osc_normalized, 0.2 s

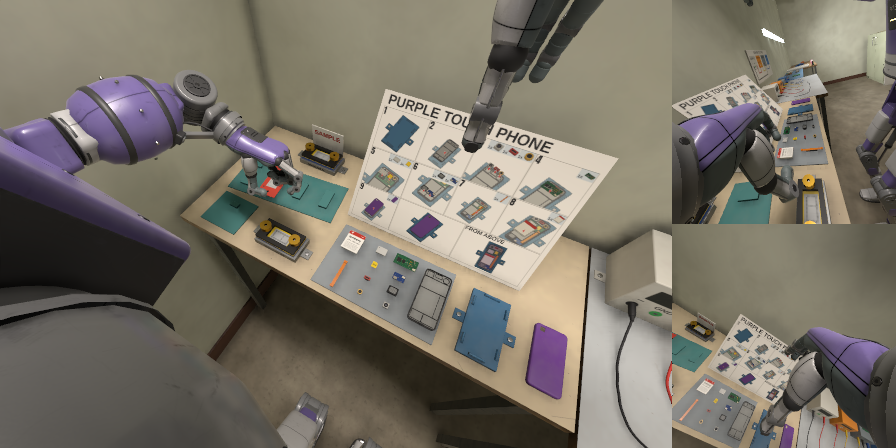R 354 32 458, 0 0 -100, 100 0 0, 96, tips 15 -12 123, 21 106 124, 4 106 125, -13 107 122. L 345 311 162, -22 -35 -91, -36 90 -26, 28, tips 16 -17 107, 16 -76 108, 6 -44 74, -10 -40 66. Base. Head 30 56. Camera 92 35 600, 48 28 -83, 50 -87 0

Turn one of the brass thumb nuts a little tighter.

done
